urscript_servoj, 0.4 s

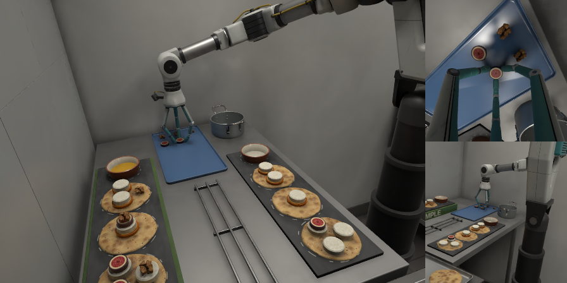R joints 54 61 -64 57 -101 75 -24, 548 -534 17, 0 0 -100, -95 -31 0, 30, tips 0 -22 199, 19 10 199, -19 10 199. Torso joints 532. Base. Camera 757 447 499, -30 -84 -45, -93 37 -7
servoj([0.9455, 1.0594, -1.1252, 0.9931, -1.7672, 1.3176, -0.4231])
rq_move(211)
set_thumb([0.000, -0.022, 0.199])
set_index([0.019, 0.010, 0.199])
set_middle([-0.019, 0.010, 0.199])
set_torso([0.532])
set_base([0.000, 0.000, 0.0000])

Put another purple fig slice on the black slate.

servoj([0.9557, 1.1046, -1.1357, 1.2183, -1.7900, 1.3620, -0.2141])
rq_move(234)
set_thumb([0.000, -0.017, 0.198])
set_index([0.013, 0.007, 0.198])
set_middle([-0.014, 0.008, 0.198])
